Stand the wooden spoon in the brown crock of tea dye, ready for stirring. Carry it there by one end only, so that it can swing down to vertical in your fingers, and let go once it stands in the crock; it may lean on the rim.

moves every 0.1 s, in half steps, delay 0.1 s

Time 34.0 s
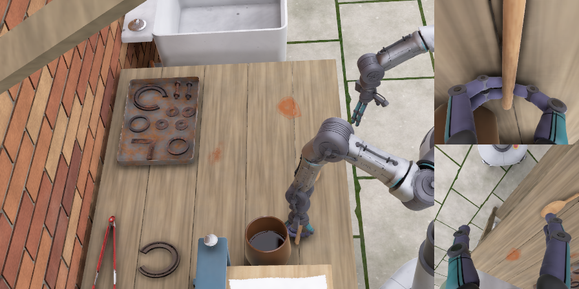C550 R566874583500600500426500432083t500450596i508549597m492549597e618810586 L512922515495599484596500471008t500511584i508491584m492492585e536828522

L500460500504500499500
L501444502506500498500
L501430504508500498500
L503414503507500496500i500505497
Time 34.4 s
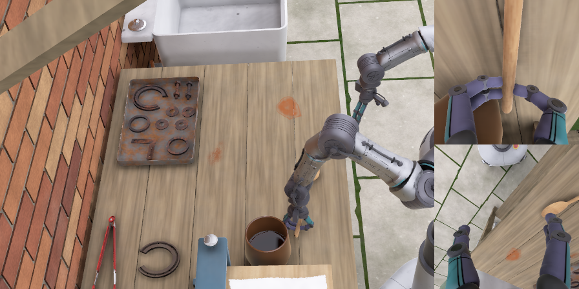C550 R566874583500600500426500432083t500450596i508549597m492549597e618810586 L512912515496599488596501471008t500511584i508491585m492492584e538821518

L502402506509500495500
L503398510512500497500
L503398512512500497500
L506402513510500497500
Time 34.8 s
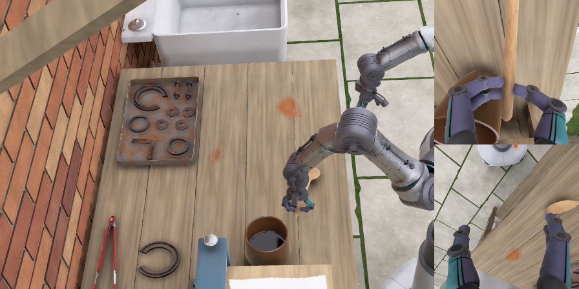C550 R566874583500600500426500432083t500450596i508549597m492549597e618810586 L513891517498600495596500471008t500511584i508492585m492492584e547807509

L506410515508500498500
L504422513508500498500
L504432513507500496500
L504440513505500496500
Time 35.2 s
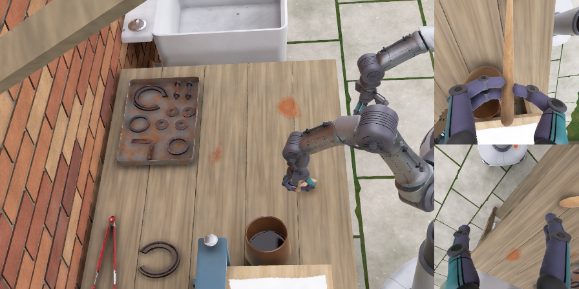C550 R566874583500600500426500432083t500450596i508549597m492549597e618810586 L514872520500600502596500471008t500511584i508492584m492493584e556799503

L504444513504500499500
L504446513504500499500
L504446513
L503444512501500502500i500501500
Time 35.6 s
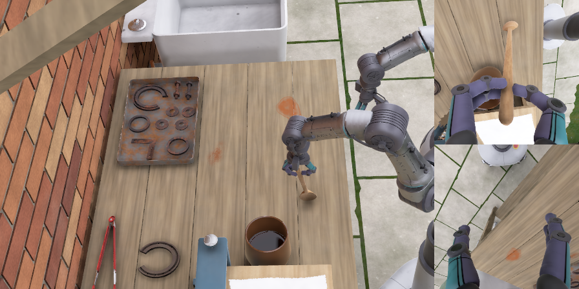C550 R566874583500600500426500432083t500450596i508549597m492549597e618810586 L515860523502600505596500471006t500511584i508495583m492492585e561796501

L503438512500500506500t500494497i500502499m500507497
L502426506498500509500e534490515
L499414496499498511500e537490527
L493410483499498511500e530494525
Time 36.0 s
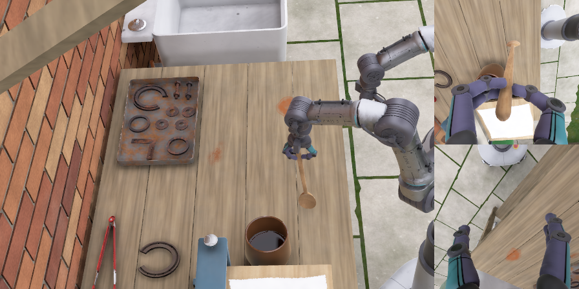C550 R566874583500600500426500432083t500450596i508549597m492549597e618811586 L515845525497600504596504471006t500510584i508495583m492492585e567794502

L487410470499500511500e516498512
L479418456498500513500e501500498
L473428443498500513500e489500484
L469442430499500511500t500494497i500502500m500508496e479502477
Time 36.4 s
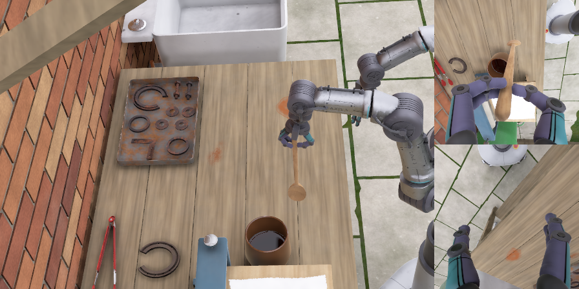C550 R566874583500600500426500432083t500450596i508549597m492549597e618811586 L511826517487599503595513472006t500510584i508494583m492492586e571793505

L465460423498500509500e472506477
L467478430498500509500e475508486
L473492443498500507500e480508495
L482498459499500504500e485506498
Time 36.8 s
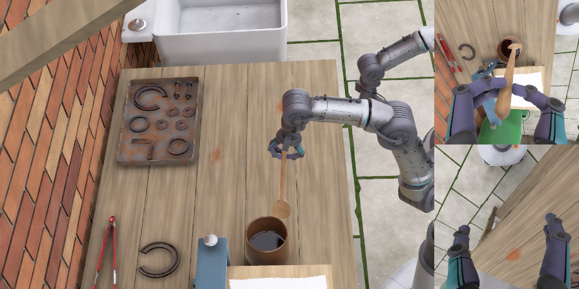C550 R566874583500600500426500432083t500450596i508549597m492549597e618810586 L504819502481598502594519471005t500510584i508495584m492492586e565794501

L488500474499500502500m500508494
L494500487
hold
hold
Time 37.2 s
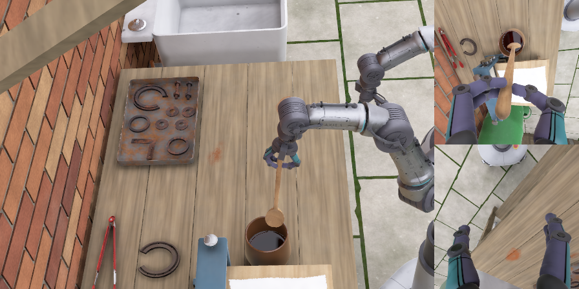C550 R566874583500600500426500432083t500450596i508549597m492549597e618810586 L502819497479598501594520471005t500510584i508495584m492492586e563795500

hold
hold
L498510494498500507500e512496511
L497526490495500512500e523494522
L505554494495498512500e532494539
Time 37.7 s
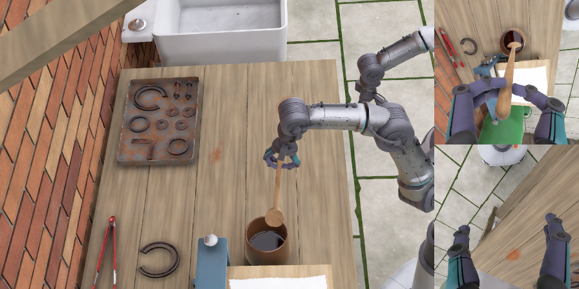C550 R566874583500600500426500432083t500450596i508549597m492549597e618810586 L501820496477597501593522471005t500510584i508495584m492492586e564795501

L515578502496498509500e535498554
L521588506498500509500e529504562
L523590506498500507500e519510559
L522588504497498505500m500509494e514508540
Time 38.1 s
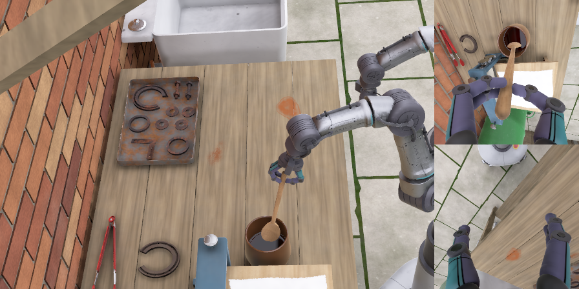C550 R566874583500600500426500432083t500450596i508549597m492549597e618810586 L504835496470595498591528471005t500510584i508495584m492492586e570795512

L521580502499498504500e509504518
L518564503499500502500
L513548502
L509534502
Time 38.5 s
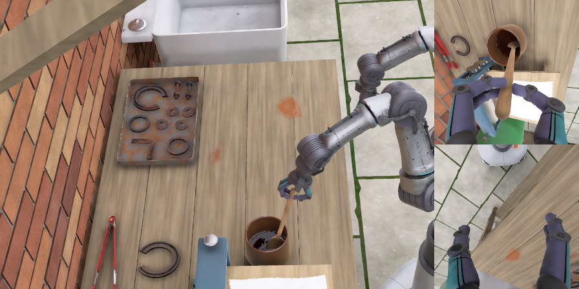C550 R566874583500600500426500432083t500450596i508549597m492549597e618810586 L508852497467594496591531471005t500510584i508495584m492493586e572796517

L506520500501500502500
L504508499
L502502499
Li500501500m500509493
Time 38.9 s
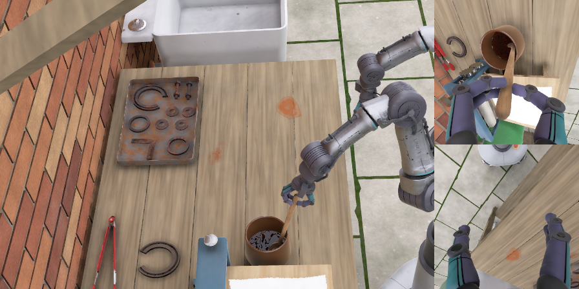C550 R566874583500600500426500432083t500450596i508549597m492549597e618810586 L509857497466594496590532471005t500510584i508495584m492493586e572796517

hold
Lt500495497m500507494
Lt500498499i500501500m500503498
Lt500501500i500499500m500499500
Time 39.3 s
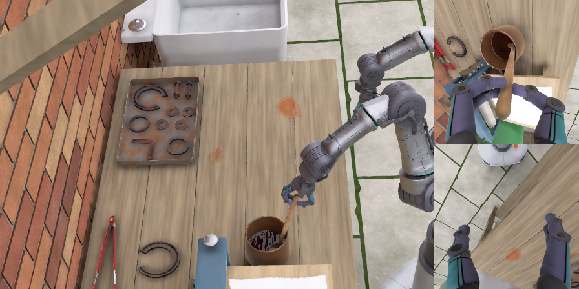C550 R566874583500600500426500432083t500450596i508549597m492549597e618810586 L509857497466594496590532471005t500510584i508495584m492492586e572796517

hold
Lt500501500i500498500m500499500
Lt500502500m500499500
Lt500504500i500496500m500497500
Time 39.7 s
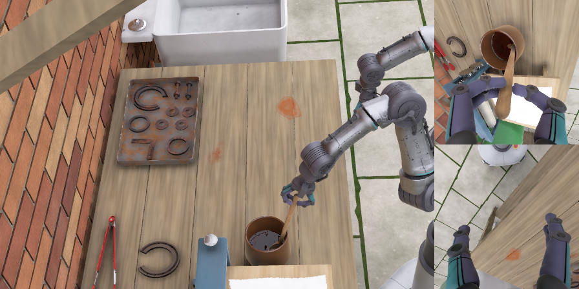C550 R566874583500600500426500432083t500450596i508549597m492549597e618810586 L509857497466594496590532471008t500511584i508494584m492491586e572796517

Lt500506500i500492500m500492499
Li500492501
Lm500495499
Lt500501500i500496501
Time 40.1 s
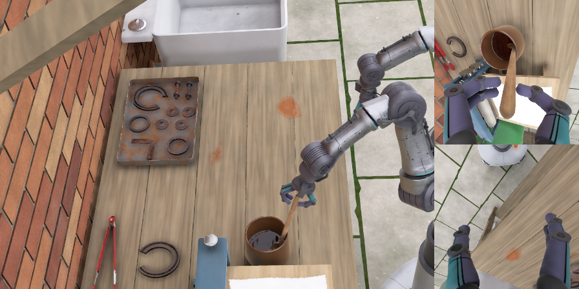C550 R566874583500600500426500432083t500450596i508549597m492549597e618810586 L509857497466594496590532471019t500516584i508488584m492486585e572796517

hold
hold
hold
L500498500i500499500m500499500
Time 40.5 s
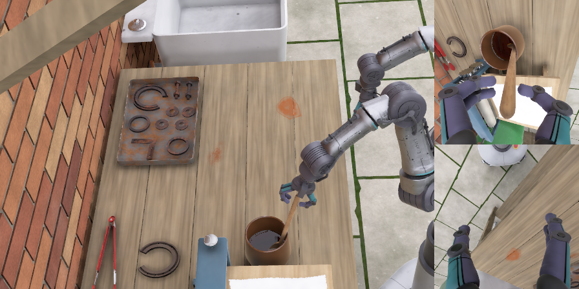C550 R566874583500600500426500432083t500450596i508549597m492549597e618810586 L509857497466594496590532471022t500517584i508484585m492484585e572796517

L502488501t500503500i500496500m500497500
L506474500t500501500i500499500m500499500
L512452499t500504500i500496500m500496500
L514438498t500505500i500495500m500495500e526498509
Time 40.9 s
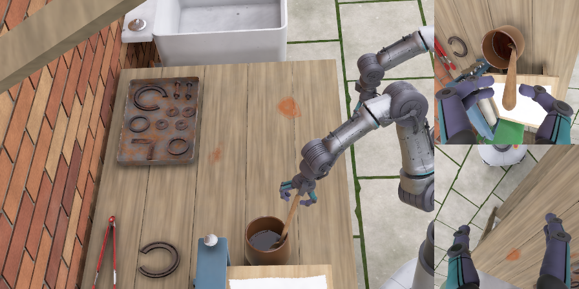C550 R566874583500600500426500432083t500450596i508549597m492549597e618810586 L510855497466594496590532471026t500519584i508482585m492482585e574796517

L510458499e510510528
L504486501i500497500e490522545
Le480530552
Le475534551
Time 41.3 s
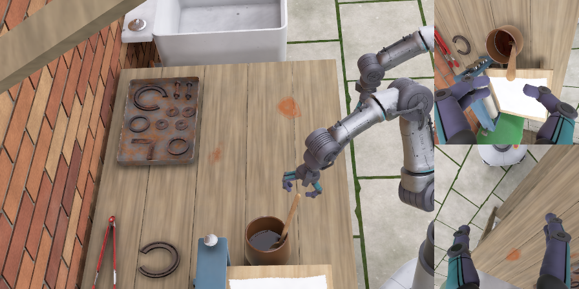C550 R566874583500600500426500432083t500450596i508549597m492549597e618811586 L512846497466594496590532471035t500523584i508477585m492478585e576798523

L500500500e472538548
Le469540544
Le466544539
L506494500t500502500i500498500m500498500e476538532
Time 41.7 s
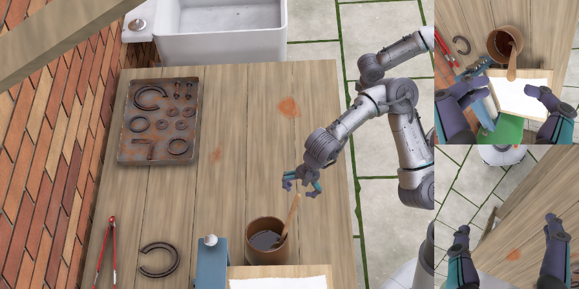C550 R566874583500600500426500432083t500450596i508549597m492549597e618810586 L512846497466594496590532471036t500524584i508477585m492477585e570806533

L525478501e505514517
L548468499e522508517
L570476496501500498500e498542536
L580488497499500498500e478568546
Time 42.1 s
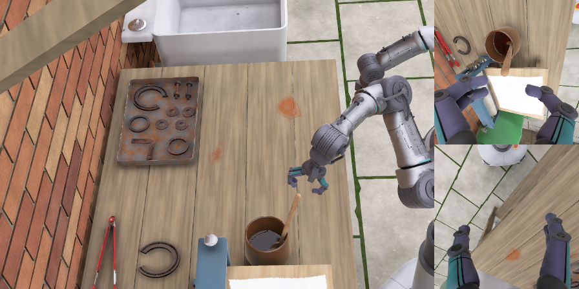C550 R566874583500600500426500432083t500450596i508549597m492549597e618810586 L517842497466594496590532471039t500525584i508476585m492476585e570811539

L573494502e483558534
L561496501e491536519
L537496500e496516509
L513498500e499504502
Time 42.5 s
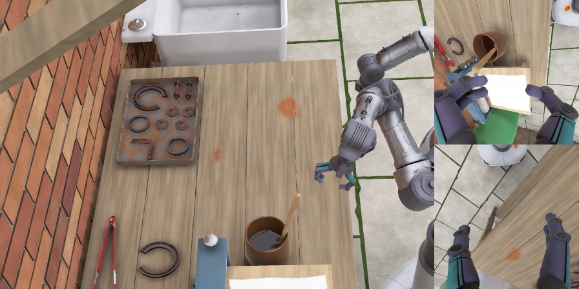C550 R566874583500600500426500432083t500450596i508549597m492549597e618811586 L531840497466594496590531471039t500526584i508475585m492475585e567822546

L502500499
hold
hold
hold
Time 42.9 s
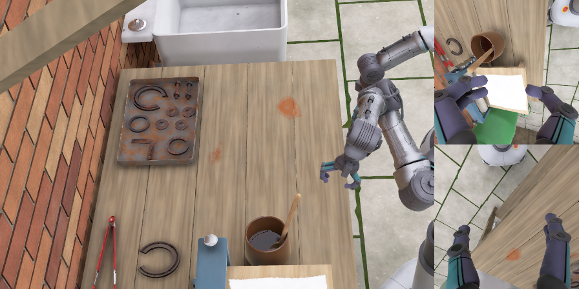C550 R566874583500600500426500432083t500450596i508549597m492549597e618810586 L534840497466594496590531471039t500526584i508475585m492475585e566823547

hold
L501498498
hold
hold
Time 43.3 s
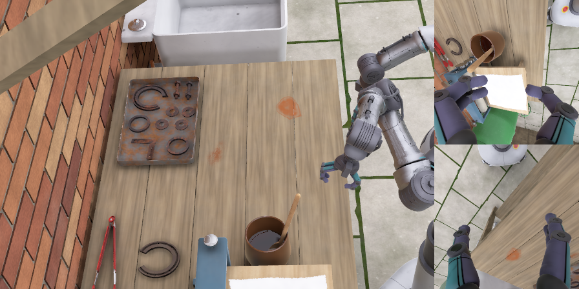C550 R566874583500600500426500432083t500450596i508549597m492549597e618810586 L534840497466594496591531471039t500526584i508475585m492475585e566823547

hold
hold
hold
hold
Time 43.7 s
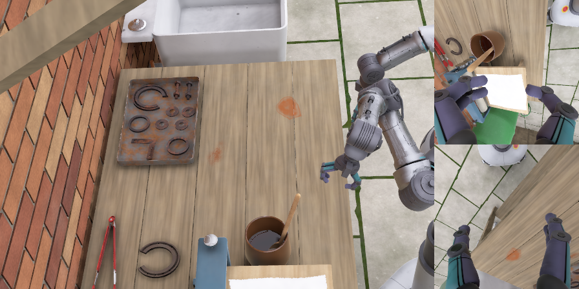C550 R566874583500600500426500432083t500450596i508549597m492549597e618810586 L534840497466594496591531471039t500526584i508475585m492475585e566823546

hold
hold
hold
hold
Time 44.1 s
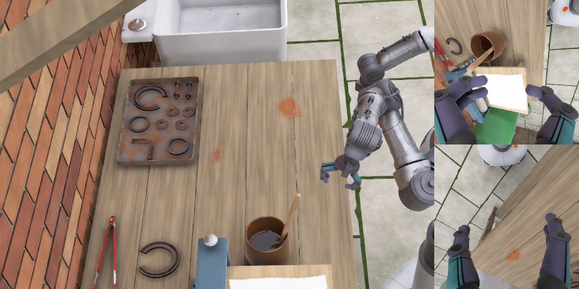C550 R566874583500600500426500432083t500450596i508549597m492549597e618810586 L534840497466594496591531471039t500526584i508475585m492475585e566823547

hold
hold
hold
hold
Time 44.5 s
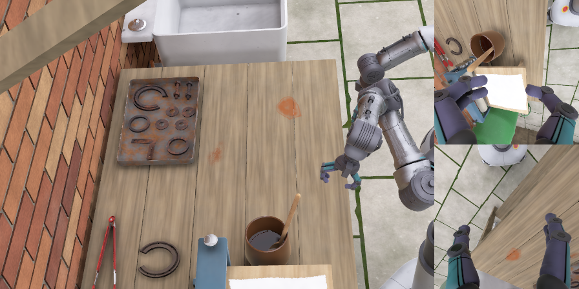C550 R566874583500600500426500432083t500450596i508549597m492549597e618810586 L534840497466594496591531471039t500526584i508475585m492475585e566823547

hold
hold
hold
hold
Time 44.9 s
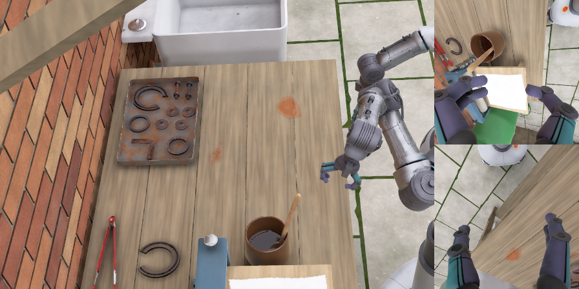C550 R566874583500600500426500432083t500450596i508549597m492549597e618810586 L534840497466594496591531471039t500526584i508475585m492475585e566823547

done
